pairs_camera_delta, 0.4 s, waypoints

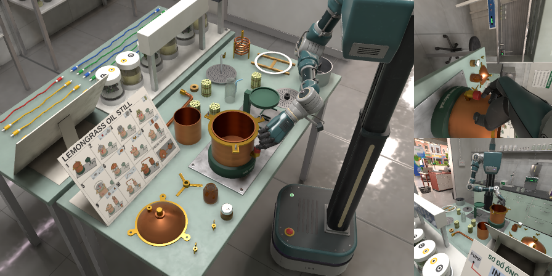R 194 10 1495, -63 30 72, -40 67 -63, 23, tips 15 20 124, 15 73 126, 6 44 74, -10 40 66, -22 40 59. Base. Camera 1250, -1 -69 -73

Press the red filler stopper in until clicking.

position x=+3 y=+9 z=+13 rotation rx=+0.1 ry=+0.1 rz=+0.0 grip=+1 thumb thumb_x=+0 thumb_y=+0 thumb_z=+0 index index_x=+0 index_y=+0 index_z=+0 middle middle_x=+0 middle_y=+0 middle_z=+0 ring ring_x=+0 ring_y=+0 ring_z=+0 little little_x=+0 little_y=+0 little_z=+0 | base forward=+0 left=+0 turn_left=+0.0
